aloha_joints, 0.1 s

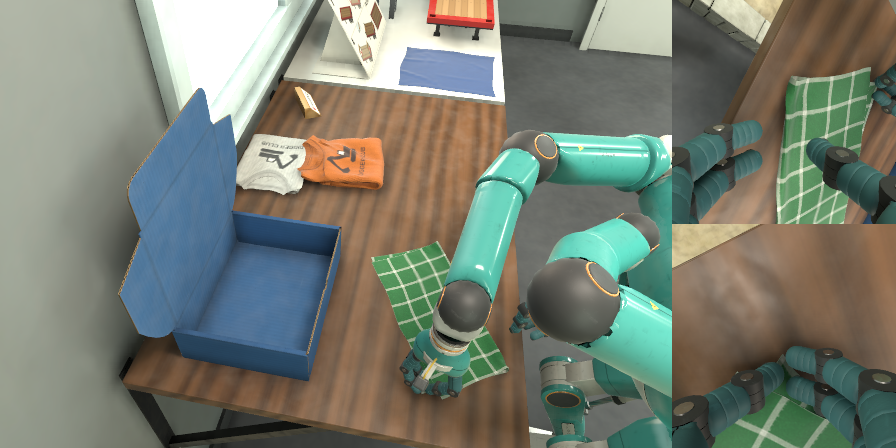R joints 142 13 -98 65 113 -73 101, 500 179 15, 8 3 -100, 92 -39 7, 1, tips 0 -9 143, 12 10 145, -12 9 145. L joints 147 38 -86 141 -85 97 160, 335 63 67, 46 24 -85, 75 40 52, 30, tips 0 24 145, 12 -23 146, -12 -23 146. Torso joints 317. Base. Camera 594 598 825, 11 -69 -72, -98 -17 1
[2.569, 0.655, -1.509, 2.463, -1.485, 1.692, 2.795, 0.24, 0.000, 0.024, 0.145, 0.012, -0.023, 0.146, -0.012, -0.023, 0.146, 2.479, 0.218, -1.718, 1.128, 1.964, -1.278, 1.755, 0.01, 0.000, -0.009, 0.143, 0.012, 0.010, 0.145, -0.012, 0.009, 0.145, 0.317, 0.000, 0.000, 0.000]

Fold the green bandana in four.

[2.568, 0.655, -1.510, 2.463, -1.486, 1.692, 2.795, 0.24, 0.000, 0.024, 0.145, 0.012, -0.022, 0.146, -0.012, -0.022, 0.146, 2.478, 0.218, -1.721, 1.128, 1.965, -1.277, 1.753, 0.12, 0.000, -0.016, 0.146, 0.012, 0.014, 0.147, -0.012, 0.018, 0.148, 0.317, 0.000, 0.000, 0.000]
